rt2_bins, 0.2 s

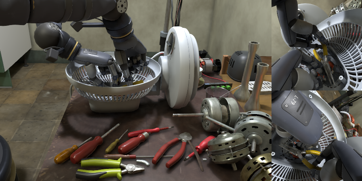R 673 11 87, 18 -33 -92, 23 93 -29, 1, tips 14 34 124, 16 54 126, 6 45 63, -10 42 56, -22 42 51. L 610 58 49, 32 3 -95, -94 -6 -32, 5, tips 15 -38 122, 24 -57 124, 6 -59 124, -10 -41 61, -21 -41 55. Camera 666 -646 396, 3 89 -45, 100 -2 2

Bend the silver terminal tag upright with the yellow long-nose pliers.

0 132 130 134 113 115 133 255 129 128 128 128 128 128 128 129 127 128 129 127 128 128 128 128 128 128 128 128 128 247 128 128 128 128 128 128 128 128 128 128 128 128 128 128 128
